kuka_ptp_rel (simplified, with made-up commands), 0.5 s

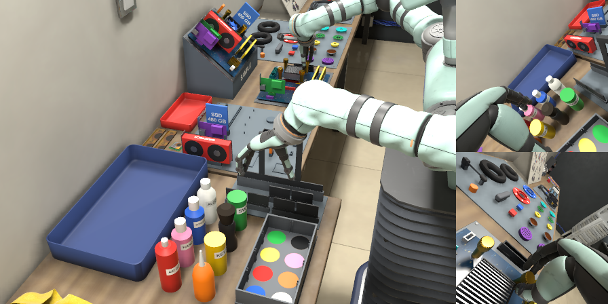R joints 90 82 -86 95 111 -121 171, 528 -464 63, 0 0 -100, -12 -99 0, 21, tips 13 22 104, 20 55 104, 5 57 105. L joints 70 129 -46 123 -90 66 -173, 425 407 233, -6 0 -100, -100 -1 6, 81, tips 13 10 103, 18 -89 104, 3 -90 105. Torso joints 158. Base. Camera 216 1151 841, 30 -76 -58, -94 -34 -4

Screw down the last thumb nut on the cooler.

R: PTP_REL {A1 -12.67, A2 16.03, A3 8.92, A4 15.39, A5 -32.06, A6 46.30, A7 -64.29}
R: GRIP(23.1)
R: SET_index({index_x 0.0, index_y 0.7, index_z 1.0})
L: PTP_REL {A1 -0.12, A2 -0.21, A3 0.03, A4 -0.12, A5 -0.14, A6 0.03, A7 0.04}
